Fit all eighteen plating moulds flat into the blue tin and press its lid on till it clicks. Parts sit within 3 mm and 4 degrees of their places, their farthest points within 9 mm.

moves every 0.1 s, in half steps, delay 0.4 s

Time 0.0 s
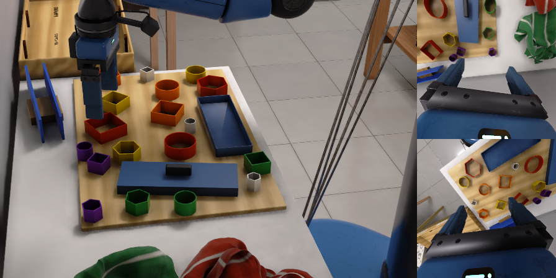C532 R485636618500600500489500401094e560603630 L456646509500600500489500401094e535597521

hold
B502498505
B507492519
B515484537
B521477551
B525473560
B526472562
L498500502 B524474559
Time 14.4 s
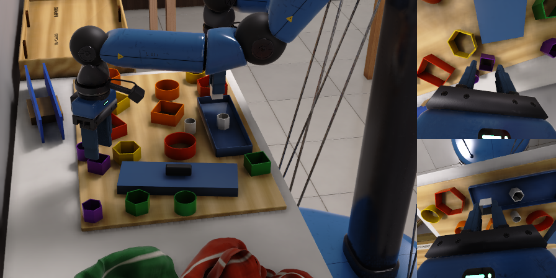C532 R508688603500600500520500402025e567643656 L447692541500600500465500406044e527628542

R501522498 L500516500
R500530500 L500520500
R500532500 L500522500
R502526501 L500520500
R502518501 L500514500
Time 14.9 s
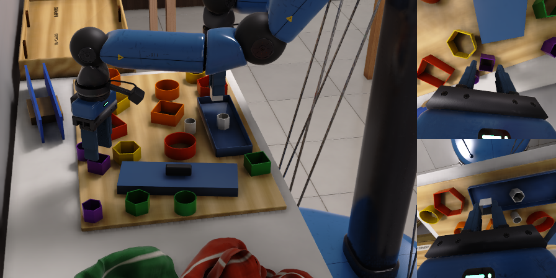C532 R508690603501600500520500402025e567643656 L447693541500600500464500407044e527628542

R500510500 L500508500
hold
hold
R500500500500500500507 L500500500500500500488
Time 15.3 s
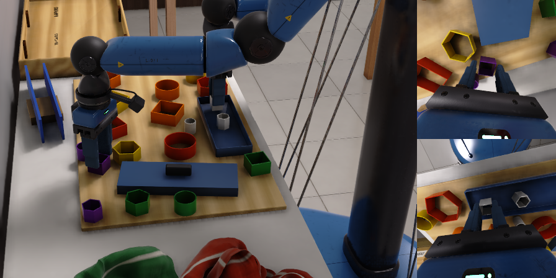C532 R508696603501600500520500402025e567643657 L447698541500600500464500407044e526628542

L500500500
hold
hold
hold
R500500500
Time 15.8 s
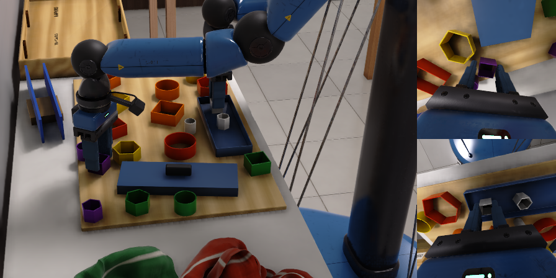C532 R508698603500600500520500402025e567643657 L447699541500600500464500407044e526627542

R500496500 L500496500500500500497
R500478500 L500482500
R499458502500498500529 L500466500
R489450507500492500500 L504454501500498500500
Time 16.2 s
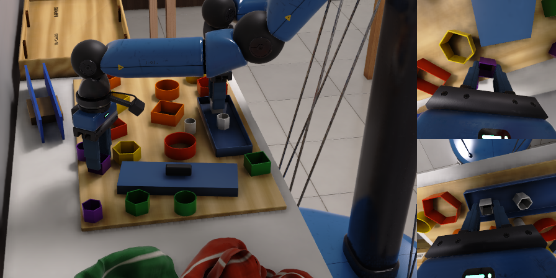C532 R508698603500600500520500402032e567643657 L447699541500600500464500407034e526627542

R477452512502486501500 L507450504500496500500
R464464520502482501500 L511462512501494498500
R451480529500480500500 L519478520501492498500
R439490534500480500500 L535490536500488500500
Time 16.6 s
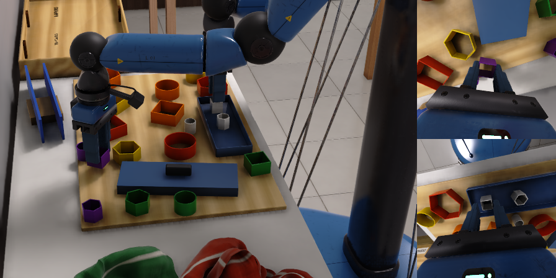C532 R508692603500600500521500402032e567643656 L447694541500600500464500407034e527628542

R434496538500480500500 L550496549500486500500
R433498540500480500500 L559498560500484500500
R433498540502478501500 L567498569500484500500
R433500540501478503500 L570500570500484500500
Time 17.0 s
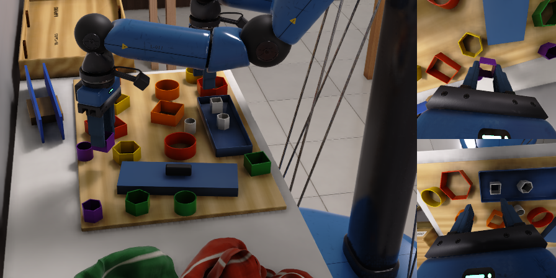C532 R499685609500600500535500406061e564644653 L450686545500600500469500405034e529630543

R431500539501480503500 L569500569501484498500
R431500539500480500500 L569500569501484498500
R431498539500478500500 L569500569502484501500
R431498539501478503500 L569500569502484501500
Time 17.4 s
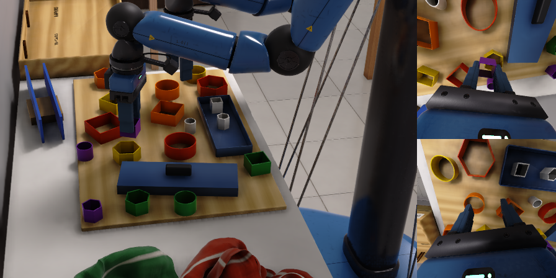C532 R484684617501600500550499413061e556644647 L464686558500600500481499402034e541636547

R432498537501480503500 L569500569501484498500
R434500538500480500500 L569500569501484498500
R433500540500480500500 L569502569500484500500
R431498539502480501500 L569504569500484500500
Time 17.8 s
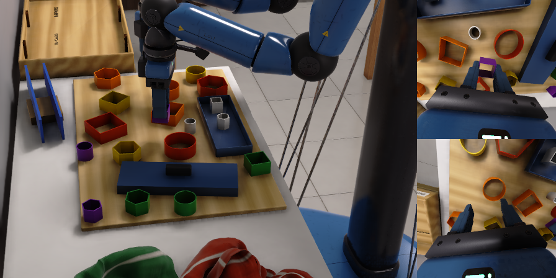C532 R468685626501600499563499422061e545643645 L479686574499600500494500400034e553640550

R434498538502478501500 L567504569503484499500
R444498533499478502500 L559506560503484499500
R454498528499480502500 L545506550500486500500
R469500520502486501500 L532508533500490500500
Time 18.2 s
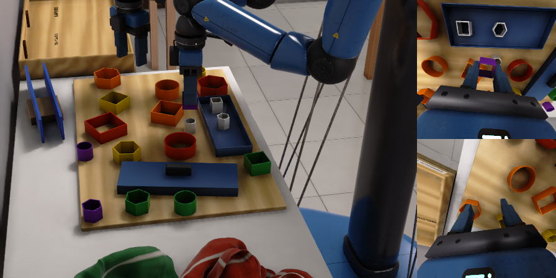C532 R453685635501600499574499433061e533641645 L495686589499600499506499400034e563642551

R480500511502492501500 L519508519503492499500
R491500503500496500500 L510504507
L503500503
hold
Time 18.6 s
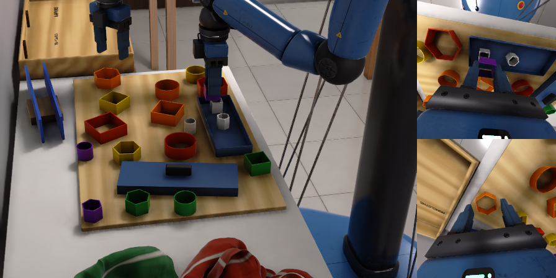C532 R442684642500600500584500446061e521637646 L506687602499600499517499401034e567643552

hold
hold
hold
L500506500
L500514500
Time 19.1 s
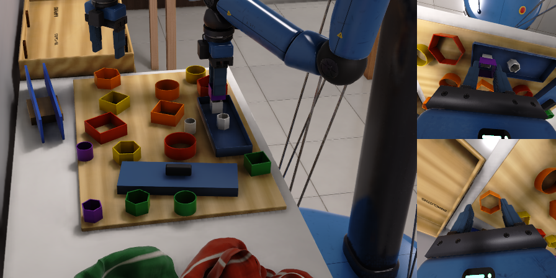C532 R440685643500600500586500448061e519635646 L508688603500600500520500402034e568643551

L500522500
L500530500
L500530500
L500526500
L500518500
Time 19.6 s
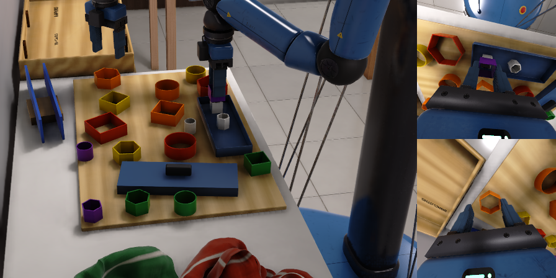C532 R440685643500600500585500448061e519635646 L508690603500600501520500402034e568643551

L500512500500500500507
hold
hold
hold
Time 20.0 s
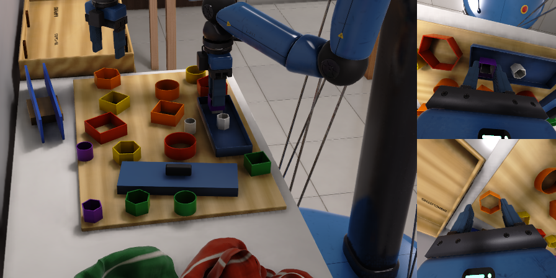C532 R440685643500600500585500448061e519635646 L508696603500600500520500402034e569643551

L502496501
L503478499
L501460496500500500512
L504464487
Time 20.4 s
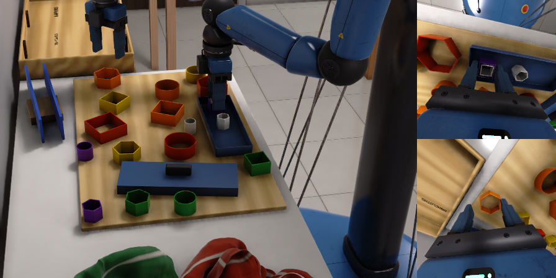C532 R440685643500600500585500448061e519635646 L508698603500600500520500402041e569643551

L511478472500498500500
L517488451498496499500
L522494436498494499500
L528498423
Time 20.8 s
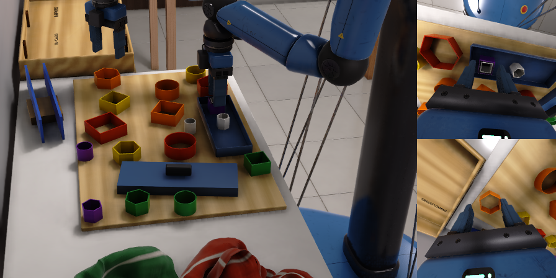C532 R440685643500600500585500448061e519635646 L508693603500600500520500402053e569643551

L531498413500496500500
L532500409500496500500
L532500411500496500500
L532500411497494501500
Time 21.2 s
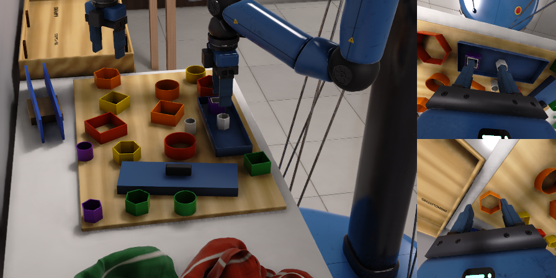C532 R440685643500600500585500448061e519635646 L512690593500600500522500403053e575644545

L532502411
L532502411498496499500
L530502411500496500500
L526504422500496500500
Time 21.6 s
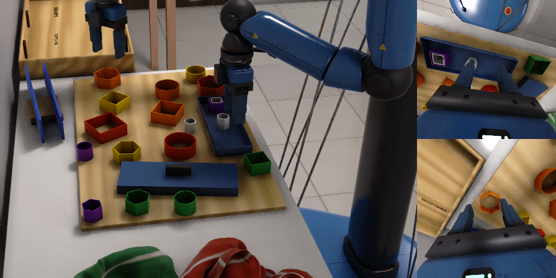C532 R440685643500600500585500448061e519635646 L519690574500600501525501403053e589644537

L521508438498496499500
L515508459498496499500
L508506475
L504504489
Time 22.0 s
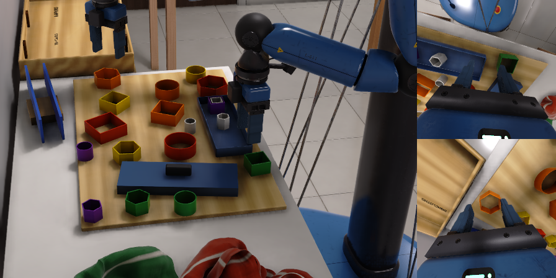C532 R440685643500600500585500448061e519635646 L525690556500600500528500404053e603641537

L501502496
hold
hold
L500502500
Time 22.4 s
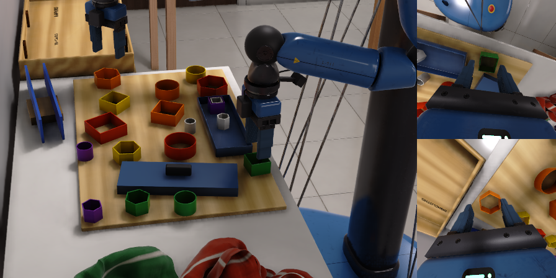C532 R440685643500600500585500448061e519635646 L529691544500600501531501405053e609639542

L500508500500498500500
L500514500
L502520501
L503520499
L500518500
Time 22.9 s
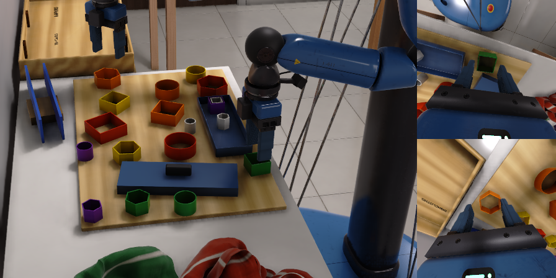C532 R440685643500600500585500448061e519635646 L529692543500600500531500405053e609639542

L500512500
L500506500
L500504500
hold
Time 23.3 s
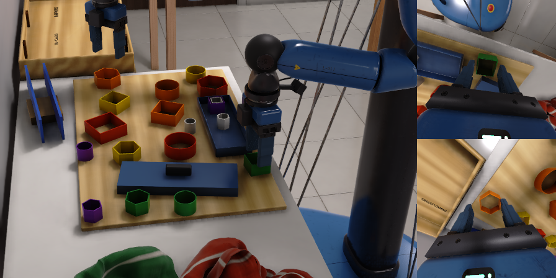C532 R440685643500600500585500448061e519635646 L529696543500600500532500405053e609639542

hold
L500498500499500502487
hold
hold
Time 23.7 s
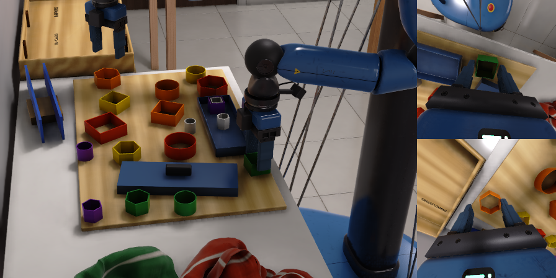C532 R440685643500600500585500448061e519635646 L529698543500600500532500405053e609639542

hold
L500498500
L500484500
L500466500500500500497
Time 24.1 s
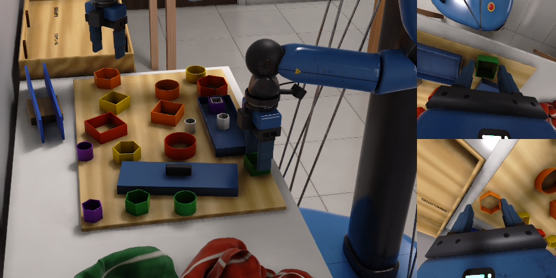C532 R440685643500600500585500448061e519635646 L529698543500600500532500405052e610639542

L499454502
L498450506
L495462515501502498500
L490478526
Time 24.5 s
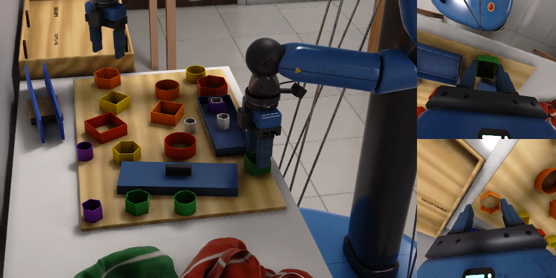C532 R440685643500600500585500448061e519635646 L529697543500600500532500405043e610639542

L484488545500504500500
L478494564
L472498577500504500500
L470498585500506500500
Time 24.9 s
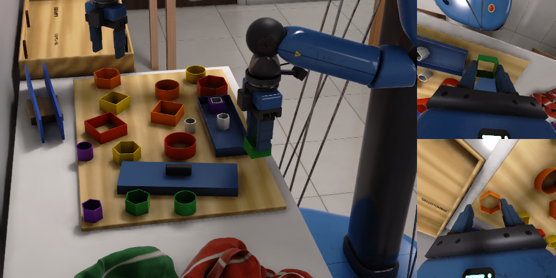C532 R440685643500600500585500448061e519635646 L529687545500600500531500405042e608639541

L468500591500506500500
L468500591502504501500
L468500591503504499500
L468500591503504499500
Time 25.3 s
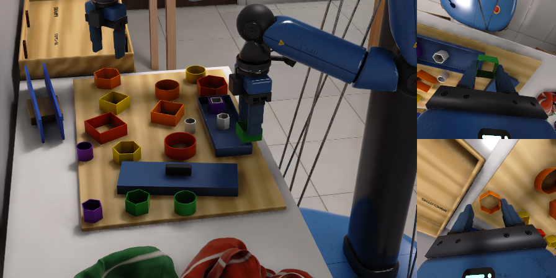C532 R440685642500600500585500448061e519635646 L524685558500600500529500404042e600642536

L468502591502504501500
L468502589500506500500
L472504575500506500500
L479506561502504501500
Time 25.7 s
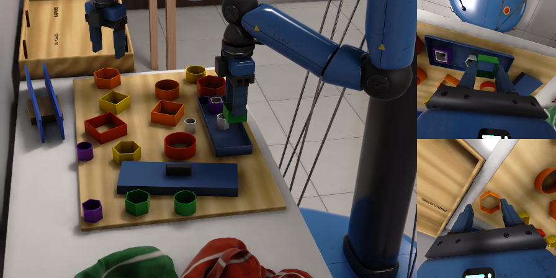C532 R440685643500600500585500448061e519635646 L517685578500600499525499403042e585644539

L485508541
L490506524502502501500
L496504511
hold
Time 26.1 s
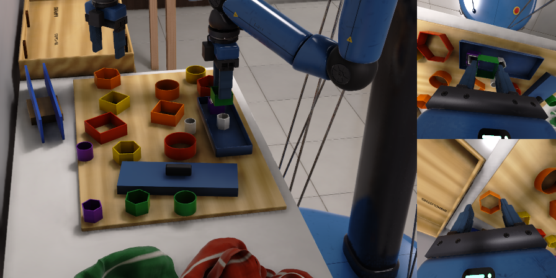C532 R440685643500600500585500448061e519635646 L511686597500600499521499402042e571644548

hold
hold
L500506500
L500514500
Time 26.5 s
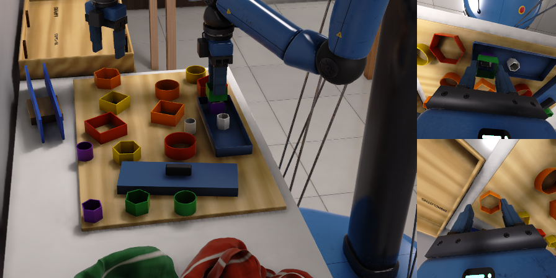C532 R440685643500600500585500448061e519635646 L508688603500600500520500402042e568643552

L503524499
L500530500
L500530500
L500526500
L500518500
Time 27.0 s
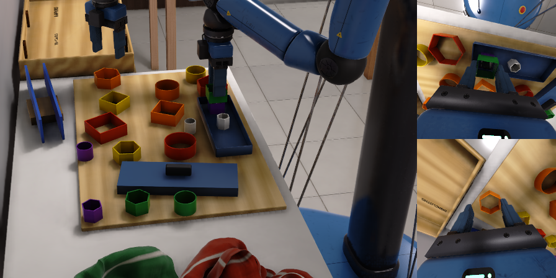C532 R440685643500600500585500448061e519635646 L508689603500600500520500402042e568643552

L500510500500500500507
L500504500
hold
hold
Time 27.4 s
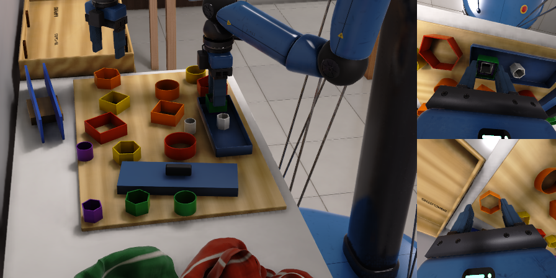C532 R440685643500600500585500448061e519635646 L508696603500600500520500402042e569643551

hold
hold
R501498498 L502496501
R504498487 L502476501
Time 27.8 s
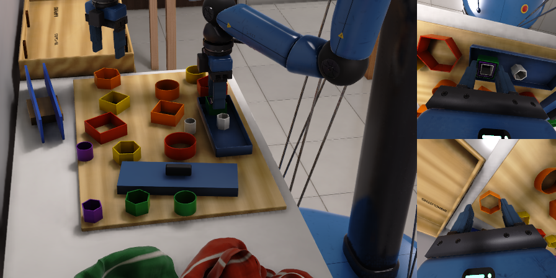C532 R440685643500600500585500448061e519635646 L508697603500600500520500402048e569643551

R506500473 L499460497500500500486
R509502457 L493466489
R512504441 L486482477
R514508429 L476492461
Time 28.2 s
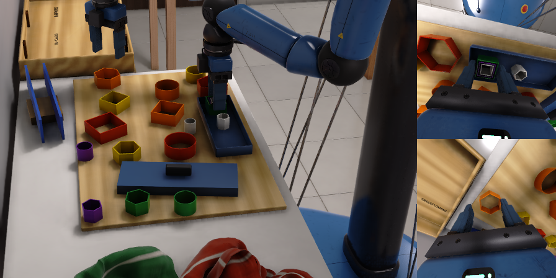C532 R440685642500600500585500448061e519635646 L508697603500600500520500402049e569643551

R514510421 L468498448
R517514417 L460500439
R517518419 L458502434
R513520431 L463504443
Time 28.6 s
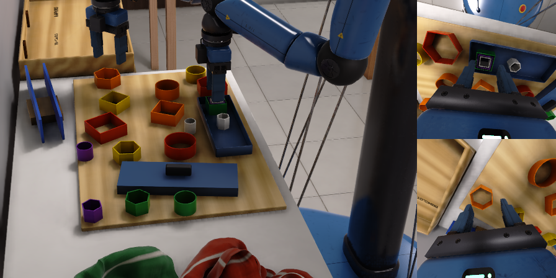C532 R442685633500600500585500448061e520636643 L507690601500600500520500402048e568643551

R511518443 L471506453
R508512461 L478506468
R505506478 L487506481
R503504490499500502500 L494502492
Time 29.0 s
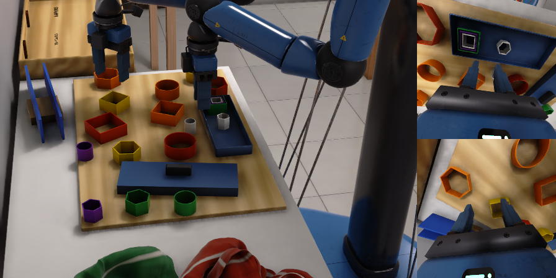C532 R445689616500600500585500448061e522636638 L498690588500600500520500402035e567643549

L499500497
hold
hold
R500498500
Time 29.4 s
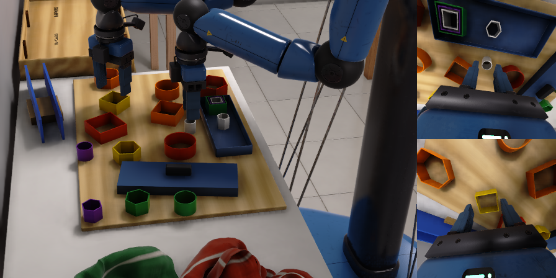C532 R447691606501600500585500448061e521636634 L493692580500600500520500402035e566643548

hold
R500498500
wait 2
L500504500
L500508500
L500516500
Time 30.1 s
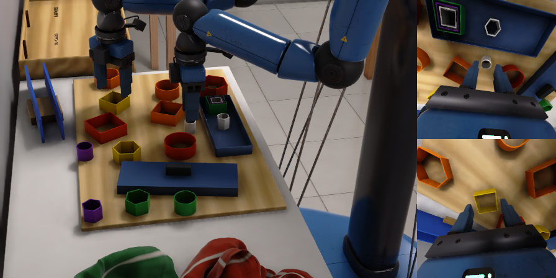C532 R447692606500600500585500448061e522636634 L493692580500600500520500402035e566643548

L500522500
L500522500
L500520500
L500514500
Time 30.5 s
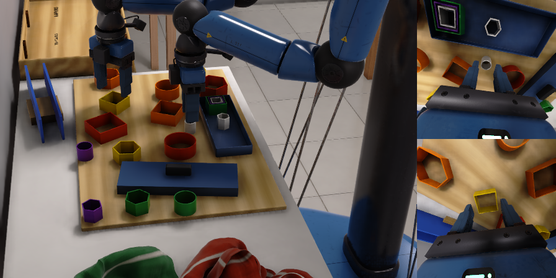C532 R447692606500600500585500448061e522636634 L493693580500600500520500402035e566643548

L500508500
hold
hold
R500498500 L500498500500500500488
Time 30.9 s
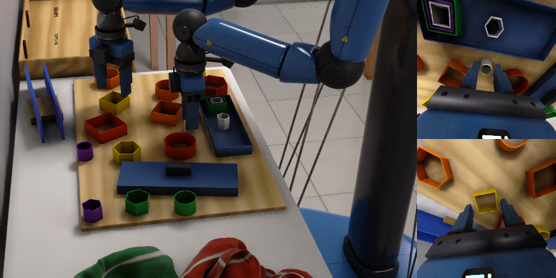C532 R447692606500600500585500448061e522636634 L493698580500600500520500402035e566643548

hold
hold
hold
R500500500 L500498500
L500484500
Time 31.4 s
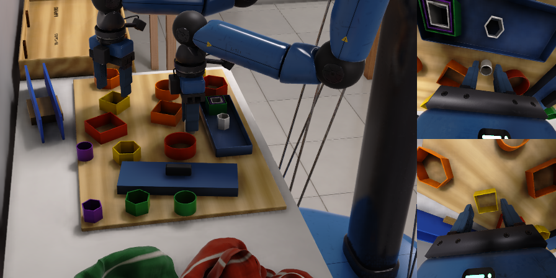C532 R447691606500600500585500448061e522636634 L493699580500600500520500402035e566643548

L502466501
L504454499
L508450496
L516462490
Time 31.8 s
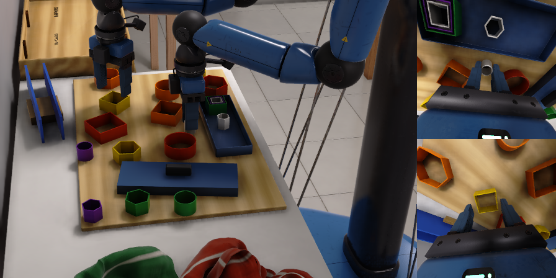C532 R447691606500600500585500448061e522636634 L493698580500600500520500402025e566643548

L529480482
L552492466
L571498455
L576502452500502500500
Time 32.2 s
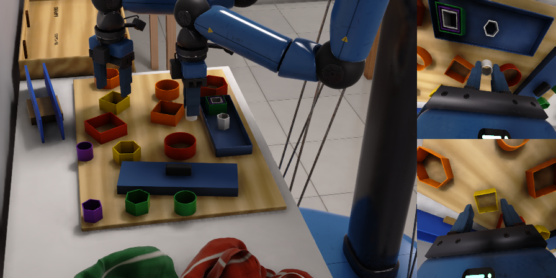C532 R447691606500600500585500448061e522636634 L494688579500600500520500402025e566643548

L567506458
L547508471
L529508482
L513504492
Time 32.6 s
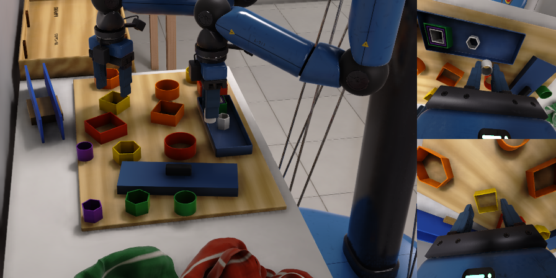C532 R447692606500600500585500448061e522636634 L506687571500600500519500402025e577644543

hold
hold
R500502500 L500506500
R500508500 L500514500
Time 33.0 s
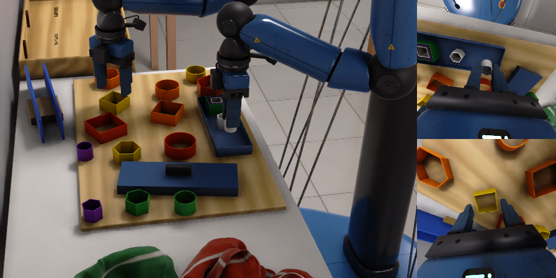C532 R447691606500600500585500448061e522636634 L516688565500600500519500402025e589644538

R500514500 L500524500
R500518500 L500530500
R500520500 L500532500
R500518500 L500528500
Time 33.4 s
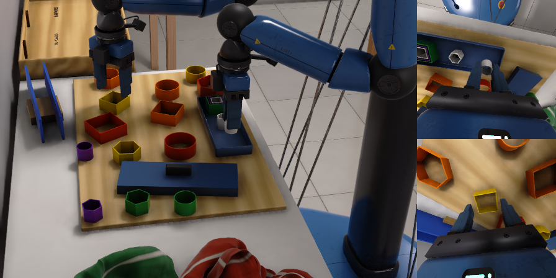C532 R447692606500600500585500448061e522636634 L516689565500600500519500402025e590643538

R500512500 L500518500
R500506500 L500510500
hold
L500500500500500500497
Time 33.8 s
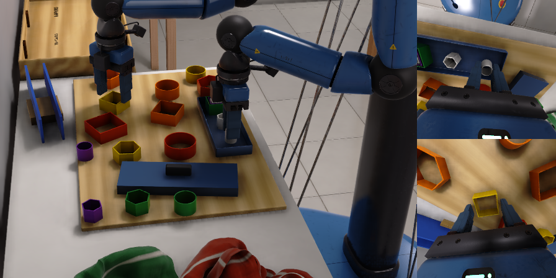C532 R447696606500600500585500448061e522636634 L516696565500600500519500402025e591643538

R500500500500500500487 L500500500500500500507
hold
hold
hold
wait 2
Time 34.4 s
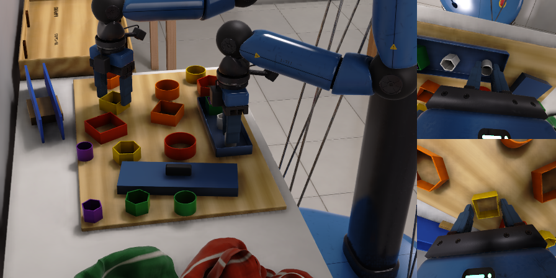C532 R447698606500600500585500448061e522636634 L516698565500600500519500402025e591643538

R500498500500500500496 L502496501
R502484501 L502478501
R502466501 L498460499500502500511
R502454501500498500500 L484464497500508500500
